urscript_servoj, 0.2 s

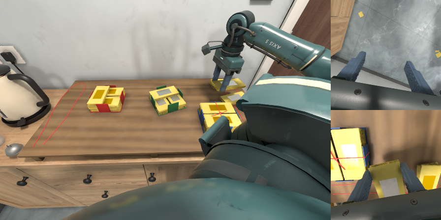R joints 105 109 -92 110 -89 102 -56, 265 -540 962, 2 2 -100, 84 -54 0, 55. L joints 87 101 -58 131 -69 111 -86, 248 398 1042, -1 0 -100, -87 50 1, 76. Torso joints 348. Base. Head -45 45. Camera 87 -58 1278, 50 -50 -71, -71 -71 0
servoj([1.8387, 1.9084, -1.6063, 1.9228, -1.5585, 1.7868, -0.9813]) # right
rq_move(127) # right
servoj([1.5240, 1.7637, -1.0185, 2.2834, -1.2130, 1.9450, -1.5021]) # left
rq_move(78) # left
set_torso([0.348])
set_base([0.000, 0.000, 0.0000])
set_head([-0.7850, 0.7853])

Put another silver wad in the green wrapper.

servoj([1.8261, 1.8140, -1.5987, 1.9710, -1.4997, 1.7611, -0.8660]) # right
rq_move(134) # right
set_base([0.000, 0.000, -0.0002])
set_head([-0.7833, 0.7853])
